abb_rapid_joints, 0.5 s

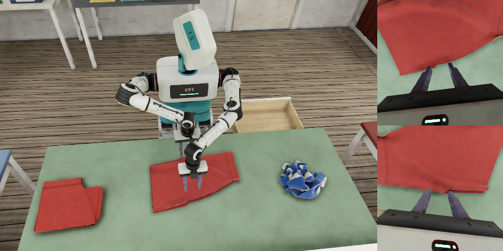R joints 122 14 -119 108 117 -64 78, 377 -33 901, 0 0 -100, 4 -100 0, 54. L joints 99 -6 -104 46 102 -82 -127, 590 -30 900, 12 0 -99, -4 100 0, 54. Torso joints 304. Base. Camera 1251 -136 2125, -65 8 -75, 11 99 1
T_ROB_R: MoveAbsJ [122.3,14.2,-118.5,108.3,116.8,-64.1,77.6], vmax, fine, tool0;
T_ROB_R: g_MoveTo 54.5;
T_ROB_L: MoveAbsJ [99.3,-6.3,-104.2,45.5,101.9,-81.5,-127.1], vmax, fine, tool0;
T_ROB_L: g_MoveTo 53.9;
Set_torso [303.5];
Set_base [0.0,0.0,0.0];

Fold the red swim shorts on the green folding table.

T_ROB_R: MoveAbsJ [117.6,12.3,-122.8,108.8,110.5,-58.1,80.6], vmax, fine, tool0;
T_ROB_R: g_MoveTo 57.5;
T_ROB_L: MoveAbsJ [94.6,-7.4,-106.6,43.4,101.5,-78.0,-127.8], vmax, fine, tool0;
T_ROB_L: g_MoveTo 56.9;
Set_base [0.1,0.0,0.0];
